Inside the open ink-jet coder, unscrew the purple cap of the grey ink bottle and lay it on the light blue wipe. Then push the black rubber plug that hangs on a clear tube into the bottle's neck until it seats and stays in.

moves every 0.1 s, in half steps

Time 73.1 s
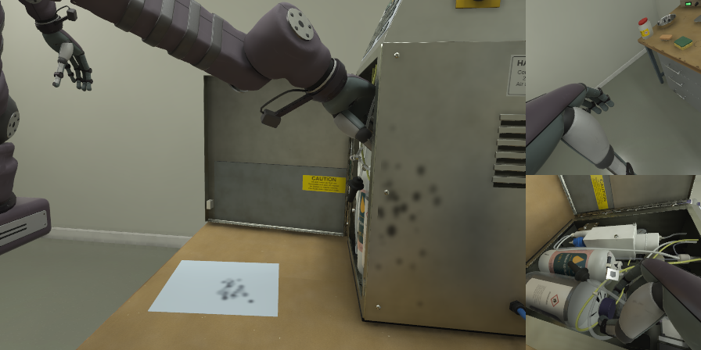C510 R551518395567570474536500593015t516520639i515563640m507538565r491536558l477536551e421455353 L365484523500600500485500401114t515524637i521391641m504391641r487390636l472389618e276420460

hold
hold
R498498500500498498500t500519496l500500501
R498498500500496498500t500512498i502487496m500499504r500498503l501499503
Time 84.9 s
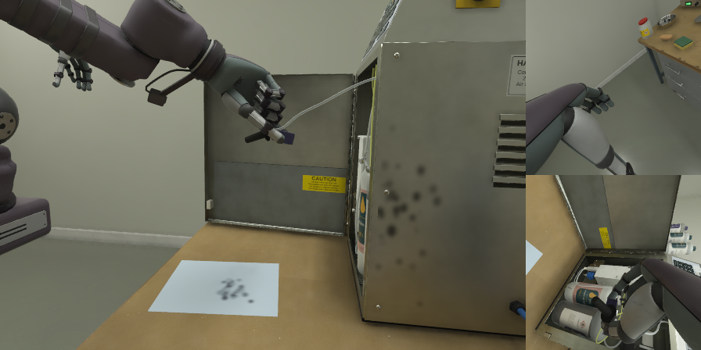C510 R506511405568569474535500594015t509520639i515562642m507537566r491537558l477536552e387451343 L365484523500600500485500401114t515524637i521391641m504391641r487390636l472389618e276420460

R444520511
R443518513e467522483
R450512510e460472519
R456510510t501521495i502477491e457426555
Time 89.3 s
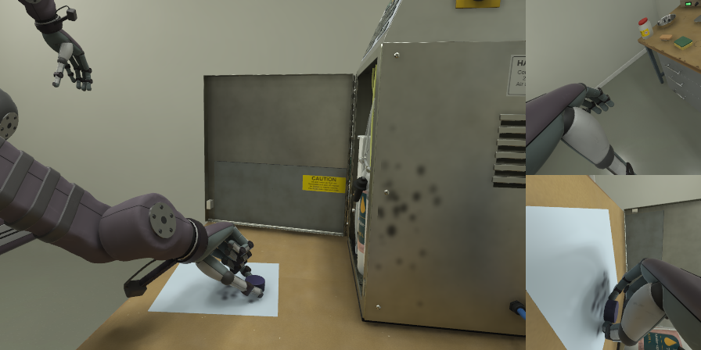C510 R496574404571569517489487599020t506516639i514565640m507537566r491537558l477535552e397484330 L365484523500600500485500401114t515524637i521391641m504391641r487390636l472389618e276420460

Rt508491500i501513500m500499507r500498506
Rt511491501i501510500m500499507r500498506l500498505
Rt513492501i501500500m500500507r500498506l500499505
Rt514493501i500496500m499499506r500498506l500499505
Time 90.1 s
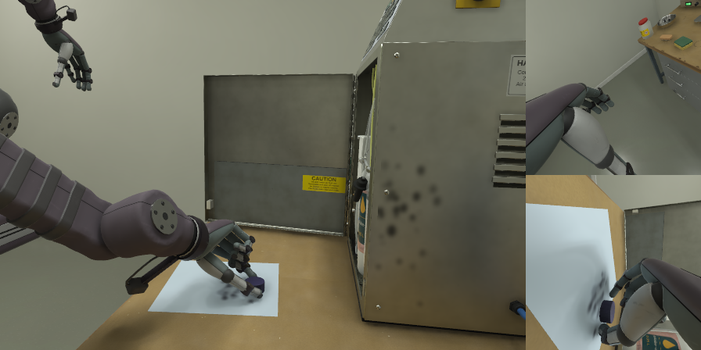C510 R497573404571568517488488599028t510511639i515572641m507535579r491532570l478532562e398484330 L365484523500600500485500401114t515524637i521391641m504391641r487390636l472389618e276420460

hold
Rt519495500
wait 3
Rt518496500
hold
Rt518497500
hold
Rt519498499
hold
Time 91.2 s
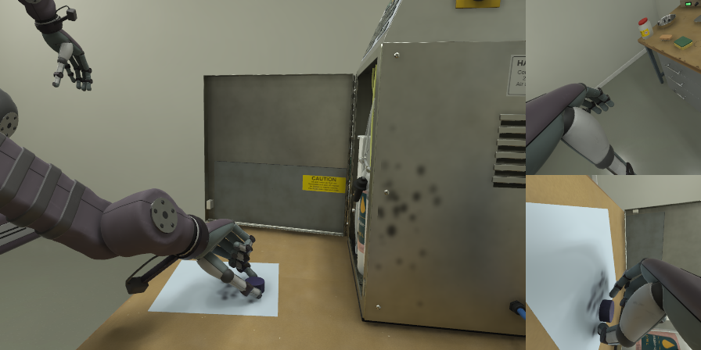C510 R497573404572568516488489599027t513511638i515571641m506535580r491532570l478532562e397484330 L365484523500600500485500401114t515524637i521391641m504391641r487390636l472389618e276420460

hold
Rt518498500
Rt518499500
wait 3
Rt518499500
hold
hold
R496512499
hold
hold
R496502499
R496488499t518498500
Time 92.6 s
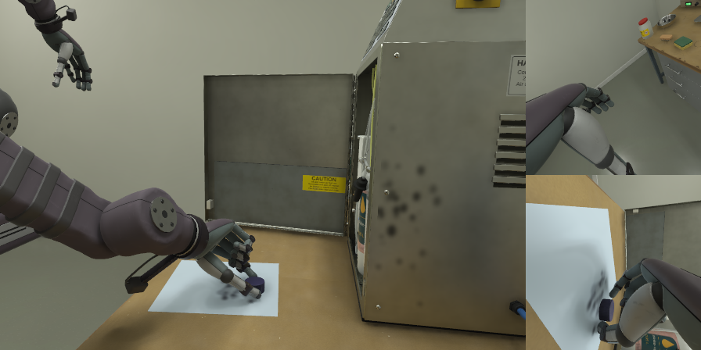C510 R497573404572568516488489599026t514512639i515571641m506535580r491532570l478532562e397483330 L365484523500600500485500401114t515524637i521391641m504391641r487390636l472389618e276420460

R500464500505506503500t518498500
R506444501505510503500t506503500i500495500
R521426505510518502500t493504501
R537418509512526501500t487504501i500495500
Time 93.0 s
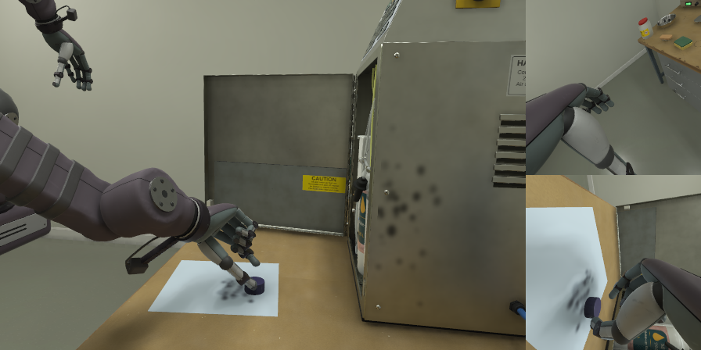C510 R498565404571569514494486599023t523514639i515567641m506535580r491532570l478532562e395479331 L365484523500600500485500401114t515524637i521391641m504391641r487390636l472389618e276420460

R548418514516534500500t492504500i500497500
R554418514518538501500t497504500e471642474
R555422510518540501500t499500500e492624483
R555424510518540501500t500504499i500494498m500500499e517582496 L498500501
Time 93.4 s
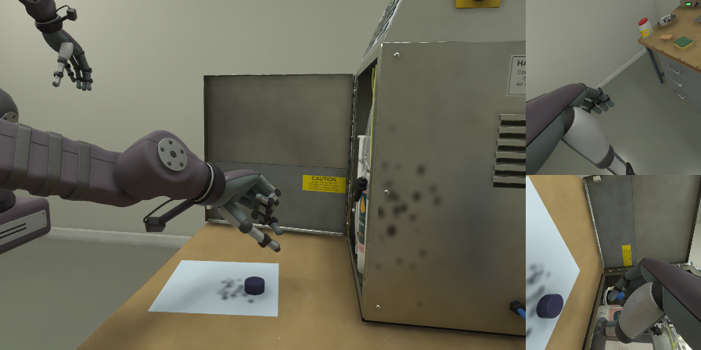C510 R507551406572569506514476596018t515517640i515565641m506535580r491532570l478532562e391497327 L365484523500600500485500401114t515524637i521391641m504391641r487390636l472389618e276420460

R557426510519540499500t500502500i500498500m501500500e536546505
R561420513519540497500t500509499i500493498m500500498r500500499l500500499e550534506
R562418516521542499500t499500500i500503501m500500501r500500501l500500501e561526511
R562416516521544499500l500500501e568526517
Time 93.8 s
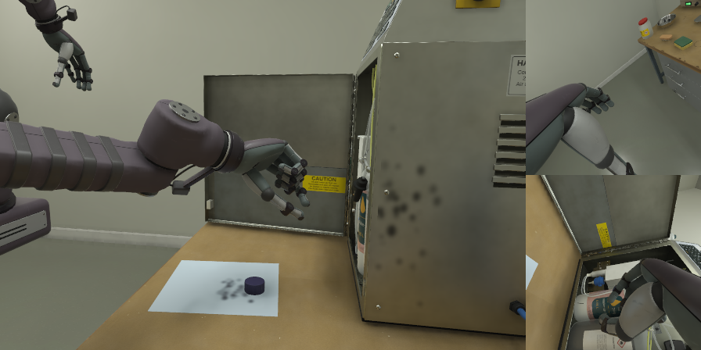C510 R518537407572569496537466587009t515523639i515560639m507535579r491532569l478532562e398503328 L365484523500600500485500401114t515524637i521391641m504391641r487390636l472389618e276420460

R560422515521542499500m500500501e571510520 Le500500500
R557424512519540499500e571494522
R549436510515534500500e563480520
R535448509511526499500e547472518
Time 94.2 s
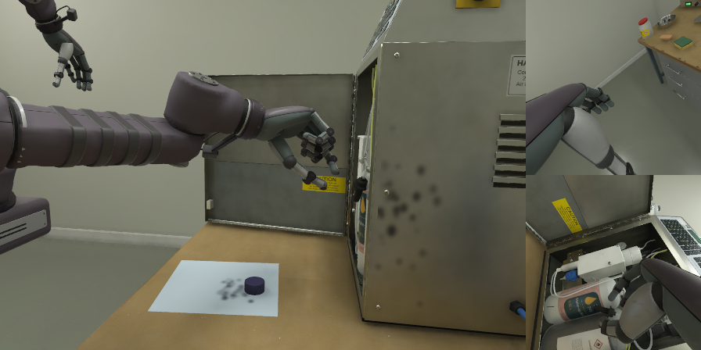C510 R528526409570570488555458572015t515519639i515564641m507535580r491532570l477532563e410502332 L365484523500600500485500401114t515524637i521391641m504391641r487390636l472389618e276420460

R521470507506516500500e530476512
hold
hold
hold
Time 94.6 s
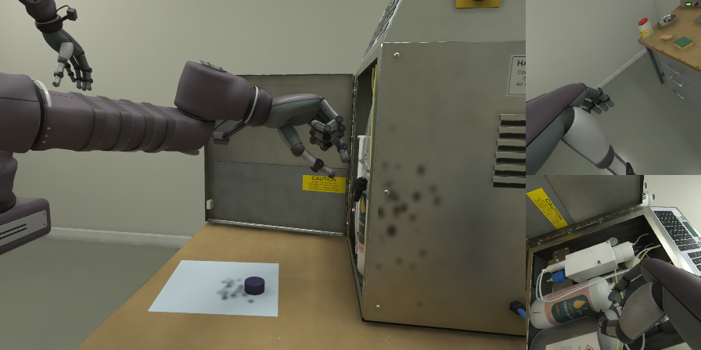C510 R531521410569571484561455565015t515519639i515564641m507535580r491532570l477532563e414499333 L365484523500600500485500401114t515524637i521391641m504391641r487390636l472389618e276420460

R498498500
R498498500
R500500498
R507506498
R514516495500498502500
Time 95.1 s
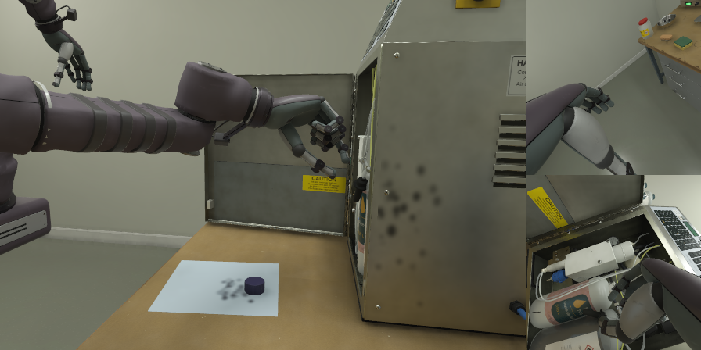C510 R532521409569571484561455565015t515519639i515564641m507535580r491532570l477532563e414499333 L365484523500600500485500401114t515524637i521391641m504391641r487390636l472389618e276420460

R522524493499498504500
R527528492497498503500
R529528493497498503500
R524526494
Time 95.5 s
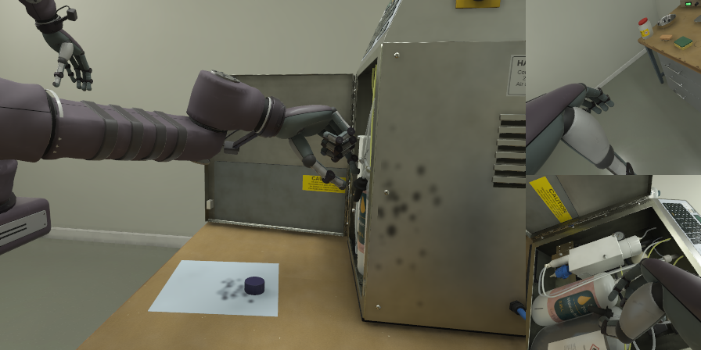C510 R537526408568572484561458567015t515519639i515564641m507535580r491532570l477532563e417500335 L365484523500600500485500401114t515524637i521391641m504391641r487390636l472389618e276420460

R522522493
R516516496
R511512497
R505508497
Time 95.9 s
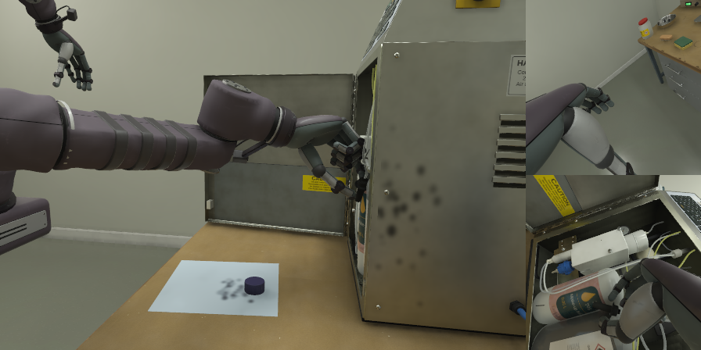C510 R540530407567572484561458567015t515519639i515564641m507535580r491532570l477532563e419503336 L365484523500600500485500401114t515524637i521391641m504391641r487390636l472389618e276420460

hold
R500500500
hold
hold
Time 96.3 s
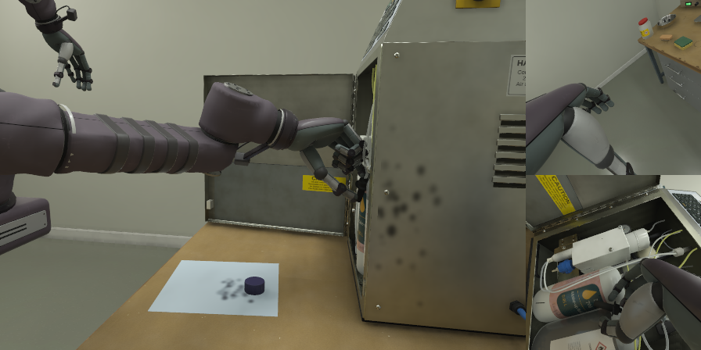C510 R540531407567572484561458567015t515519639i515564640m507535580r491532570l477532563e419503336 L365484523500600500485500401114t515524637i521391641m504391641r487390636l472389618e276420460

Ri499501500
hold
Ri499502500
hold
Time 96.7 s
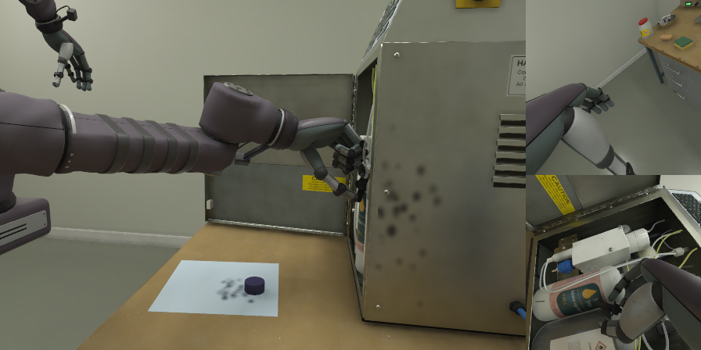C510 R541531407567572484561458567015t515519639i515564640m507535580r491532570l477532563e419503336 L365484523500600500485500401114t515524637i521391641m504391641r487390636l472389618e276420460

Ri500502501
hold
hold
hold
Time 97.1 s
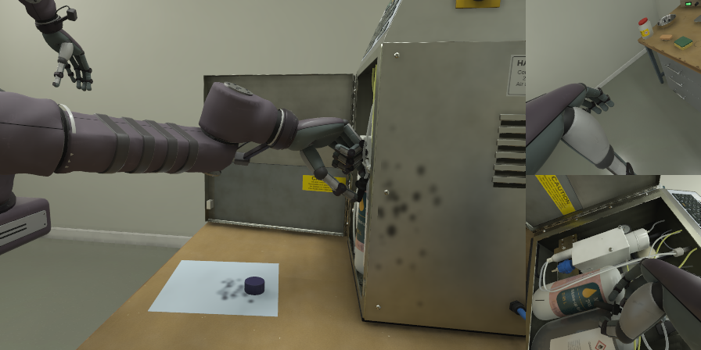C510 R540530407567572484561458567015t515519639i515565641m507535580r491532570l477532563e419503336 L365484523500600500485500401114t515524637i521391641m504391641r487390636l472389618e276420460

Ri500501500
hold
Rt500502500i500498500
R500496500i501497499r500500499l500500499
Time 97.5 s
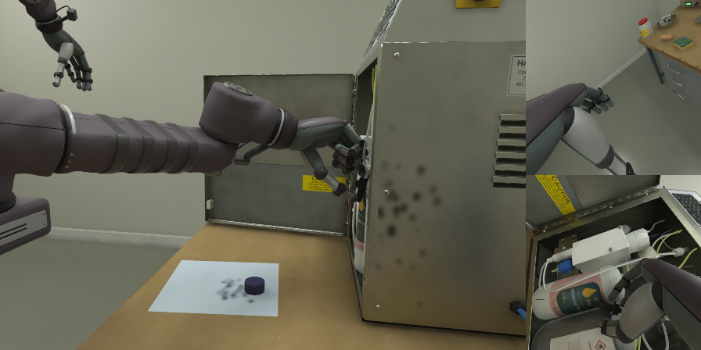C510 R541530407567572484561458567015t515519639i515565641m507535580r491532570l477532563e419503336 L365484523500600500485500401114t515524637i521391641m504391641r487390636l472389618e276420460

R502496499t501506499i501493498m500500497r500500497l500500497
R502494499t501509499i501491497m500500496r500500496
R502496499t501509499i501491498m500500496r500500496l500501497
Rt499498501i499504502m500500499r500500499l500500499
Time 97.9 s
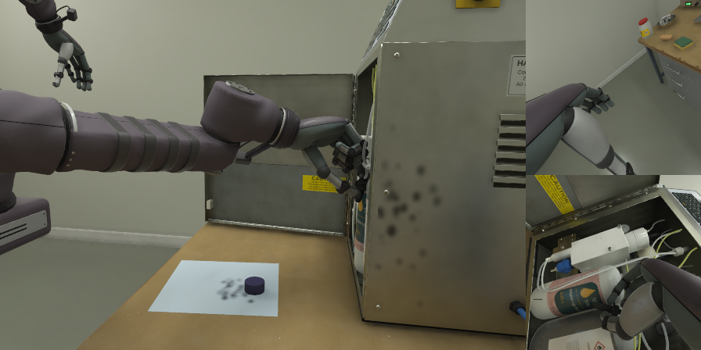C510 R541530407567572484562458567003t516527638i516556638m507535576r491532567l477532560e419503336 L365484523500600500485500401114t515524637i521391641m504391641r487390636l472389618e276420460

Rt499500501i499502502m500500504r500500504l500499503
Rt499500500i499502501r500500504l500499503
Rt500506499i500494498m500501500r500501500l500501500
Rt501508498i501491497m500500496r500500496l500501497
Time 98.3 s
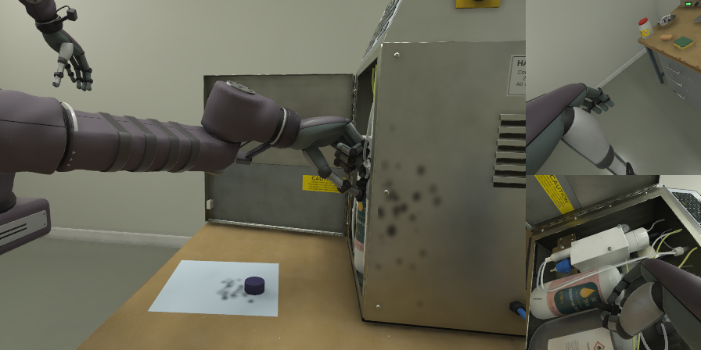C510 R541530407567572484561458567003t515528639i515557640m507535579r491532570l478531562e419503336 L365484523500600500485500401114t515524637i521391641m504391641r487390636l472389618e276420460

Rt500503501i500498501m500500501r500499501l500500501
Rt500499500i500503501
Rt500503499i500498499m500500501r500500501l500500501
Rt501506498i501494497m500500496r500500496l500501497
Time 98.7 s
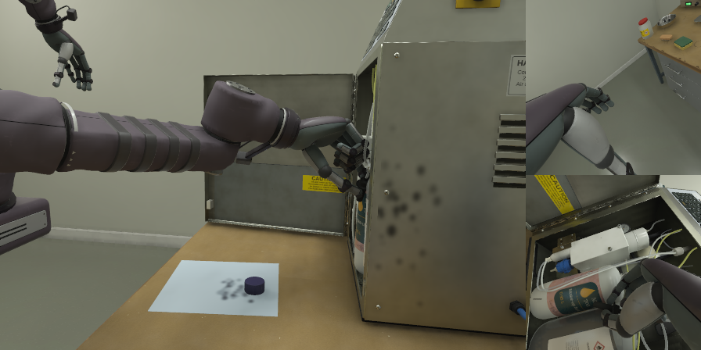C510 R541530407567572484561458567000t515531639i515556640m507535579r491532569l478532562e419503336 L365484523500600500485500401114t515524637i521391641m504391641r487390636l472389618e276420460

hold
Rt500507499i500494498m500500496r500501496l500501497
Ri500494498m500500496r500501496l500501497
Rm500500496l500501497
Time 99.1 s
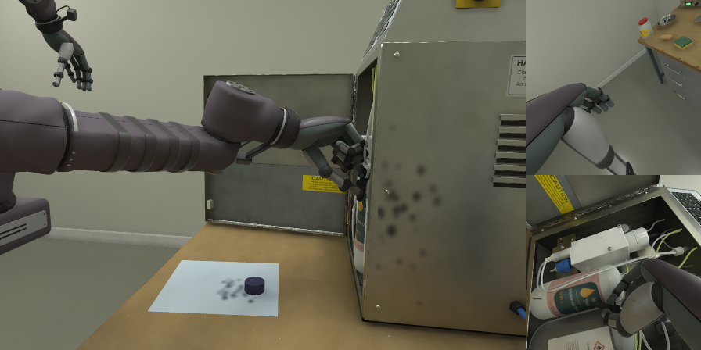C510 R541530407567572484561458567000t515532639i515554639m507535573r491533564l477533558e419503336 L365484523500600500485500401114t515524637i521391641m504391641r487390636l472389618e276420460

Rt500507498i501493498m500500496r500501497l500501497
Rm500500496r500501497l500501497
Ri501492498m500501497r500501497
Rm500501498r500501498l500501497
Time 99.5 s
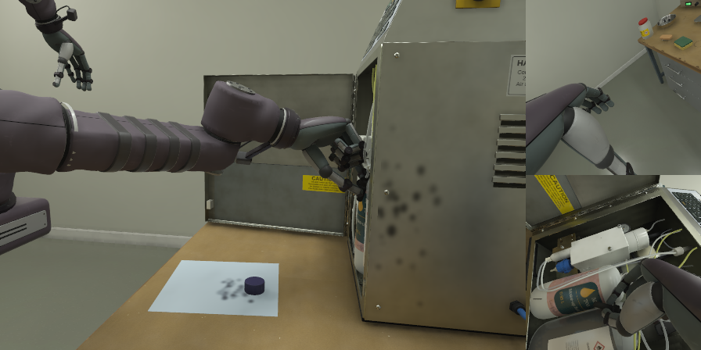C510 R541530407567572484561458567000t515533639i515554639m507535568r491534559l477535554e419503336 L365484523500600500485500401114t515524637i521391641m504391641r487390636l472389618e276420460

hold
Rt500503499i500497499m500502499r500502499
R492496500i500498500m500501501r500501501l500500501
R484494498m500500502r500500502l500499502
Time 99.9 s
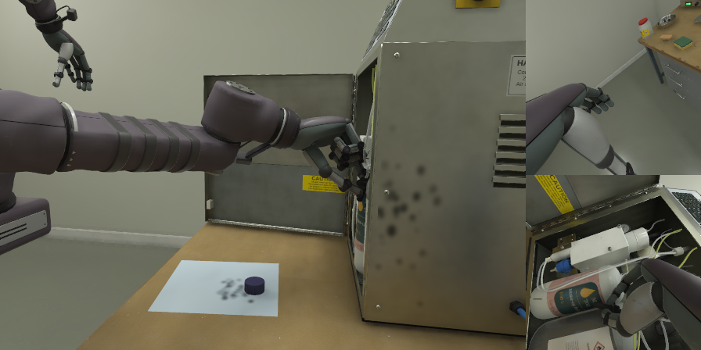C510 R541530407567572484561458567000t515532639i515554640m507537567r491536558l477535552e419503336 L365484523500600500485500401114t515524637i521391641m504391641r487390636l472389618e276420460

R472486495496500499500m500499503l500499503
R467478494490500498500t500503500i501496499r500499502l500499502
R468468490481498495500
R474458487471496491500
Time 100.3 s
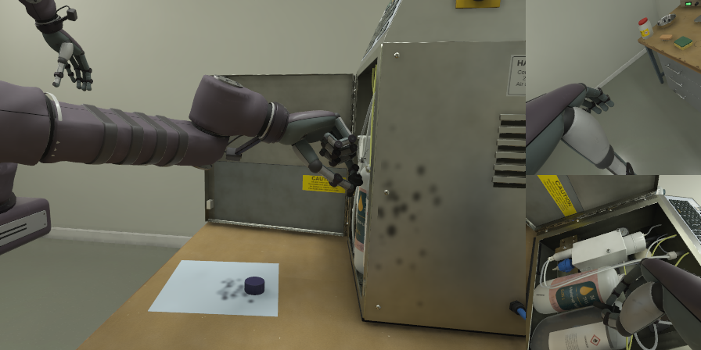C510 R536527406568570480561461569000t515532639i515554641m507536569r491535561l477534555e416499334 L365484523500600500485500401114t515524637i521391641m504391641r487390636l472389618e276420460

R484450483464494487500t500505499i500496498m500500501l500500501
R490444481461494484500
R496438483461492484500t499506498i501495498e484432504
R502438482463492482500t498507498i501494498m500501499r500500499l500500499e486442505
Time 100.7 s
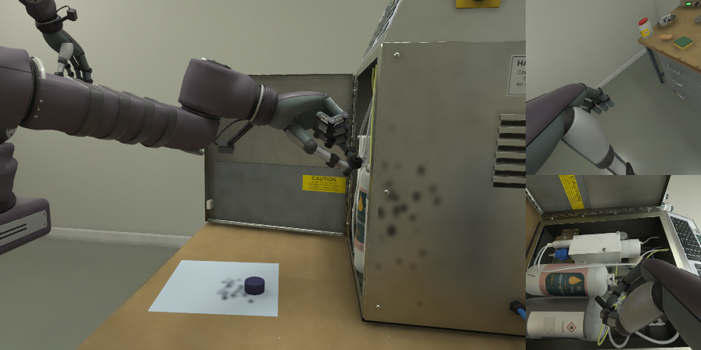C510 R535518402575558468555472579000t518532640i515553640m507536570r491535561l477534556e413489334 L365484523500600500485500401114t515524637i521391641m504391641r487390636l472389618e276420460

R515444481467492485500t497508498i501493498m500501498r500501498l500501498e495444511
R526458478469494490500t498505498i500495498m500501497r500501498l500501497
R541476477472498497500t500505499i500495498r500501498e521456522
R550488475476502504500t500499502i499501502m500498509r500497508l500497507e533466525
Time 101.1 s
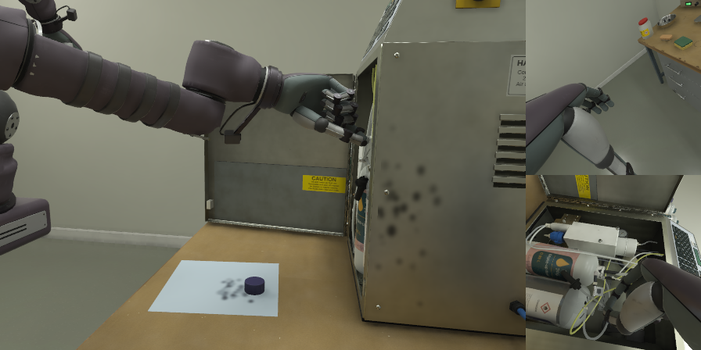C510 R539509398580546461550484585000t516537638i516548638m507537567r491536559l477535553e413479336 L365484523500600500485500401114t515524637i521391641m504391641r487390636l472389618e276421460

R553494476478506507500t499500501i499500502m499498513r500497511l500497510
R551494476480506507500t499502501
R540496479484506506500t498503500i500495500
R529496483489504503500t498503500i500494500
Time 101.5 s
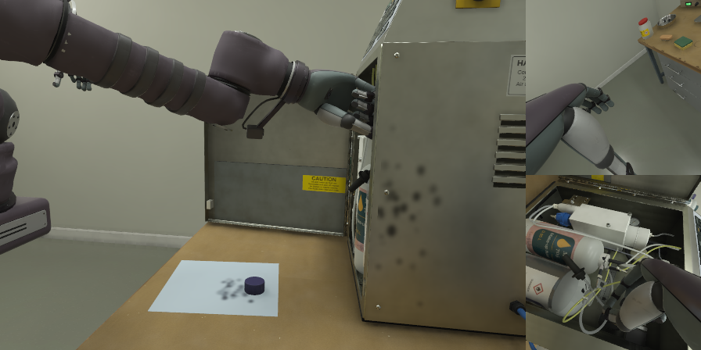C510 R548509394577544453553497585000t517538639i515549641m506535580r491533570l477532563e419472342 L365484523500600500485500401114t515524637i521391641m504391641r487390636l472389618e276420460

R517498488t498503500i501494499
Rt498501499i500496498
Rt499506498i502492497m500500499r500500499l500500499
Rt499510497i502488495m500500496r500500496l500500497
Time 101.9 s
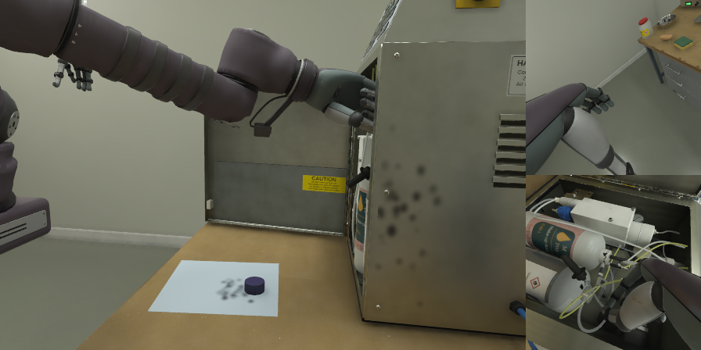C510 R550508393576544452554500584000t517537640i515547641m506535580r491533570l477532563e421471344 L365484523500600500485500401114t515524637i521391641m504391641r487390636l472389618e276420460

Rt499512496i502487494
Rm500500496r500500496l500501497
R498502493m500500496r500501496l500501497
R490500498m500500496l500501497
